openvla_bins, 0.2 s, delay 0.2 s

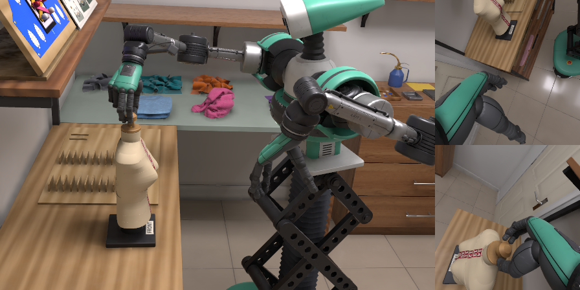R -233 -80 1453, -7 91 41, -21 39 -90, 37, tips 15 21 124, 23 72 125, 6 73 125, -10 40 66, -22 40 59. L 148 92 1150, 25 94 23, 82 -8 -57, 96, tips 15 12 123, 21 -106 124, 4 -106 125, -13 -107 122, -28 -104 102. Base. Camera 910, 6 -91 -41

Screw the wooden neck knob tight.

128 128 128 128 127 127 34 129 141 125 127 121 127 128 122 127 128 128 126 129 128 127 128 128 128 128 128 128 255 128 128 128 128 128 128 128 128 128 128 128 128 128 128 128 128 128 128
